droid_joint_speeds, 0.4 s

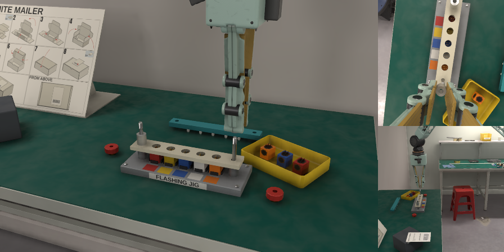R joints 35 48 89 -1 43 56, 733 -498 138, -1 0 -100, 100 0 -1, 19. Torso joints 157. Camera 109 -652 416, 84 33 -42, 36 -93 -1

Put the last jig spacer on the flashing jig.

[-0.01, 0.02, 0.00, 0.00, -0.01, 0.00, 0.90, 0.000]
